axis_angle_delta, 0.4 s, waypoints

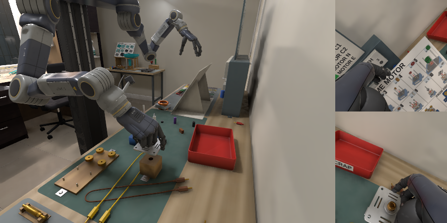R 550 -168 903, -6 25 -97, 97 22 0, 50, tips 15 3 125, 15 90 126, 6 45 62, -10 42 56, -22 42 51. L 331 448 1134, 0 0 -100, -100 0 0, 96, tips 15 12 123, 21 -106 124, 4 -106 125, -13 -107 122, -28 -104 102. Base. Camera 855 -502 1202, -53 75 -39, 81 59 2

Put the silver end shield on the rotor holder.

right position: 0.7 -0.7 -1.4; rotation: -0.39 -0.85 -0.34 0.4; gripper: 3.5; thumb: 0.1 2.1 0.0; index: 0.1 -2.0 0.0; middle: 0.0 -0.1 0.0; ring: 0.0 0.0 0.0; little: 0.0 0.0 0.0
left position: 0.0 0.0 0.0; rotation: 0.99 0.11 -0.04 0.1
base: 0.0 0.0 0.0
